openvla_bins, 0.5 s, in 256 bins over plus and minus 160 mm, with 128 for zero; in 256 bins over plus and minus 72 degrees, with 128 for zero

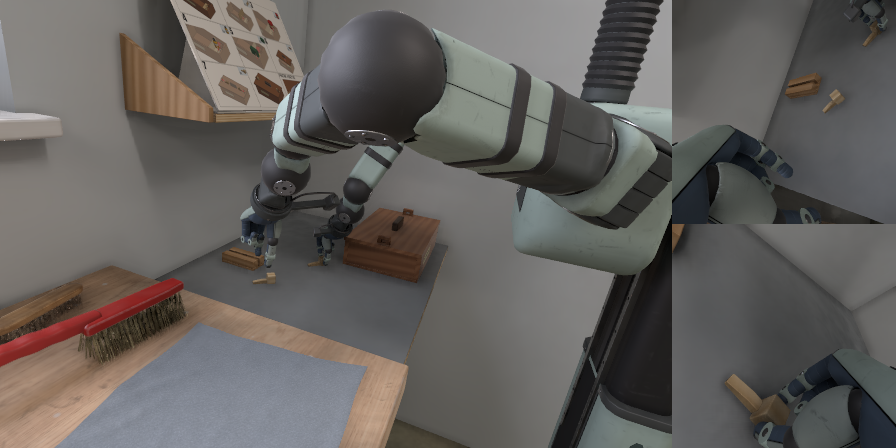R -35 99 1071, -10 94 33, -43 -34 84, 6, tips 13 25 104, 13 52 105, 6 37 61, -8 34 54. L -130 56 684, -10 94 33, 53 33 -78, 20, tips 13 -17 104, 13 -62 105, 5 -36 62, -8 -34 56. Base. Camera 1259, 10 -94 -32

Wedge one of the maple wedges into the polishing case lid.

133 91 116 128 127 128 0 130 137 119 130 119 119 128 128 125 128 128 126 128 128 128 128 128 128 63 128 128 128 128 128 128 128 128 128 128 128 128 128 128 128
